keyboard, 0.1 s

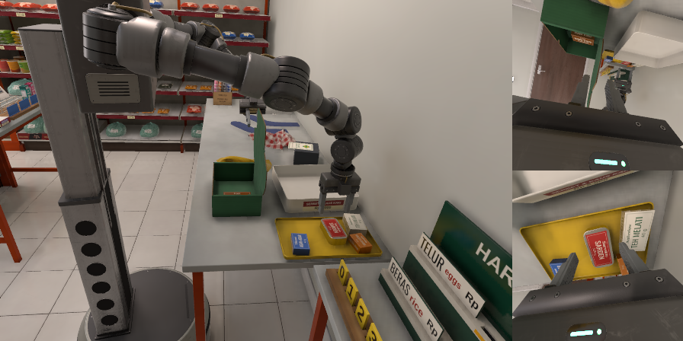R 276 544 799, 0 100 0, 99 0 15, 75. L 14 419 1206, 9 49 -87, 100 0 10, 30. Base. Camera 635, 3 47 88, 100 -5 0

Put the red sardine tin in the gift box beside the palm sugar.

R> f6
